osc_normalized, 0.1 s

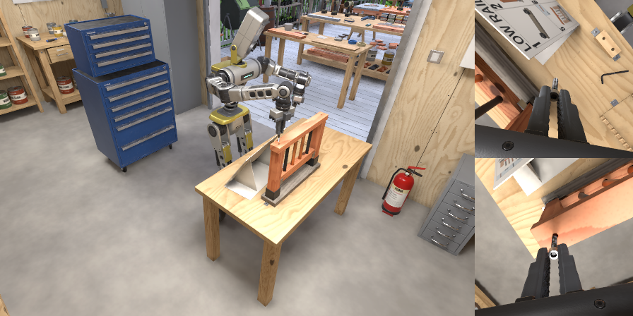R 570 -294 1153, 0 -1 -100, 26 97 -1, 12. L 398 96 1040, -5 -22 -97, -57 81 -15, 11. Base. Camera 1201 -1310 1860, -53 60 -59, 74 67 2

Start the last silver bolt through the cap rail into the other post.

[0.000, 0.000, 0.000, 0.000, 0.000, 0.000, 1.00, 0.091, 0.009, 0.113, 0.024, -0.005, 0.171, 1.00, 0.000, 0.000, 0.000]
